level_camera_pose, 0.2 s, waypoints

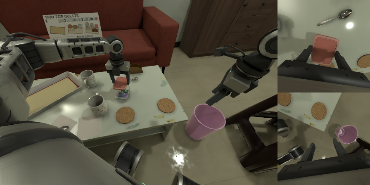R 273 299 250, -13 99 11, 66 0 75, 60. L -100 406 447, 1 100 0, 99 -1 -15, 74. Base. Head 28 48. Camera 499, 0 74 67, 100 0 0
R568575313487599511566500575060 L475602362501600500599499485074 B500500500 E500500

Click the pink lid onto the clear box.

R569575312487599511566500575060 L475602362501600500599499484064 B500500499 E499500
